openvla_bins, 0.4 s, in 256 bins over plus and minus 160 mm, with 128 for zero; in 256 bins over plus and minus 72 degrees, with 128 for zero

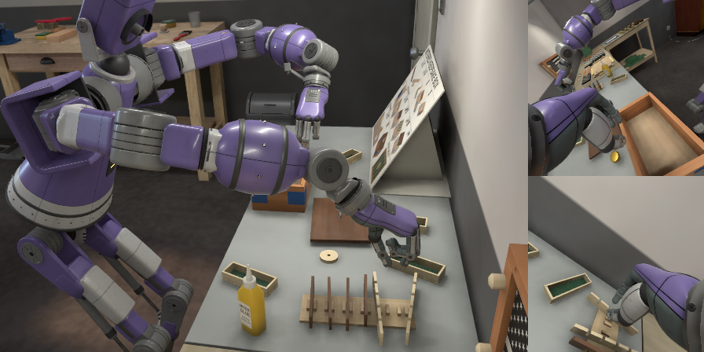R 232 146 881, 16 88 44, 97 -5 -26, 5, tips 15 32 124, 15 61 126, 6 44 75, -10 40 66. L 99 -79 1243, -2 90 44, 21 -43 88, 22, tips 15 -29 124, 24 -65 125, 6 -66 125, -10 -40 66. Base. Camera 1507, -6 -89 -46

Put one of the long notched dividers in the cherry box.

145 156 115 129 146 136 13 128 128 128 128 128 128 128 128 128 128 128 128 128 128 128 128 128 128 58 128 128 128 128 128 128 128 128 128 128 128 128 128 128 128
